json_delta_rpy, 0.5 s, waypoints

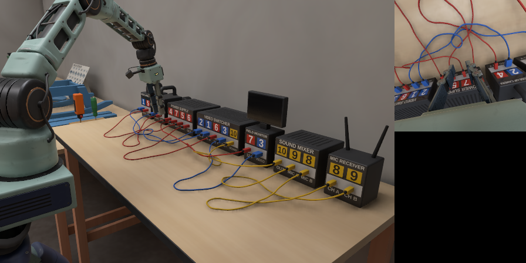R 586 357 113, 21 0 -98, 1 100 0, 34. Base. Camera -70 -751 415, 59 75 -30, 79 -61 0

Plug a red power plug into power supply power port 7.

{"arm": {"position": {"x": -113.0, "y": 0.4, "z": 43.3}, "rotation": {"roll": -0.3, "pitch": 0.4, "yaw": -0.1}}, "base": {"forward": 0.3, "left": 0.1, "turn_left": 0.0}}
